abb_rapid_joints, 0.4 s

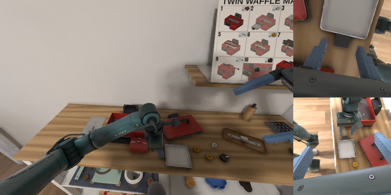R joints 40 66 4 128 -55 91 -38, 312 -213 357, 15 74 -66, 96 4 26, 110. L joints 49 13 -62 103 -123 97 -16, 386 -39 57, 0 -26 -96, -100 0 0, 52. Torso joints 437. Base. Head 4 36. Camera 117 6 521, 81 6 -58, 7 -100 0
T_ROB_R: MoveAbsJ [40.0,66.4,4.0,127.8,-55.3,91.3,-37.7], vmax, fine, tool0;
T_ROB_R: g_MoveTo 110.0;
T_ROB_L: MoveAbsJ [48.9,13.0,-61.6,103.5,-123.1,97.3,-16.1], vmax, fine, tool0;
T_ROB_L: g_MoveTo 51.9;
Set_torso [436.8];
Set_base [0.0,0.0,0.0];
Set_head [4.2,35.6];

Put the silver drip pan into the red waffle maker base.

T_ROB_L: MoveAbsJ [45.2,12.9,-64.0,100.3,-127.0,92.6,-18.5], vmax, fine, tool0;
Set_base [-0.2,-0.2,0.0];
Set_head [4.2,35.7];
